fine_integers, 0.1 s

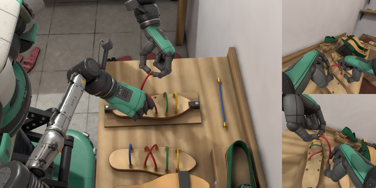R 473 -34 980, 8 17 -98, 94 -33 2, 8, tips 17 31 106, 18 63 108, 6 43 74, -10 41 66, -21 39 59. L 516 25 1044, -34 -62 -70, -88 48 -1, 1, tips 18 -34 106, 19 -56 108, 7 -44 64, -10 -43 57, -22 -41 52. Base. Camera 511 -521 1813, -3 54 -84, 100 0 -3
47260,-3374,98022,-24738,-17638,-2505,762,1738,3071,10647,1767,6333,10772,623,4333,7405,-977,4057,6586,-2100,3924,5937,51633,2513,104378,12282,-20804,5179,68,1795,-3433,10617,1890,-5580,10787,668,-4424,6433,-997,-4270,5714,-2151,-4115,5202,0,0,0

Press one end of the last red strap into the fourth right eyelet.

47265,-3373,98007,-24729,-17651,-2518,776,1713,3081,10675,1738,6281,10749,620,4341,7424,-979,4059,6593,-2164,3897,5948,51630,2498,104425,12282,-20804,5183,53,1773,-3788,10424,1955,-5200,10590,666,-4444,6501,-1007,-4294,5700,-2095,-4051,5258,-3,9,0
